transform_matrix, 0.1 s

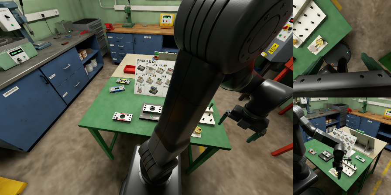R 237 -333 1071, -1 -1 -100, -59 -81 1, 110. Base. Camera -90 13 1538, 70 13 -70, 18 -98 0
matrix: 0.806 -0.591 -0.008 0.237 -0.591 -0.806 -0.007 -0.333 -0.002 0.011 -1.000 1.071; gripper: 0.110
base: 0.000 0.000 0.000

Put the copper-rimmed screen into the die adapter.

matrix: 0.612 -0.791 -0.001 0.262 -0.791 -0.612 -0.004 -0.290 0.002 0.003 -1.000 1.040
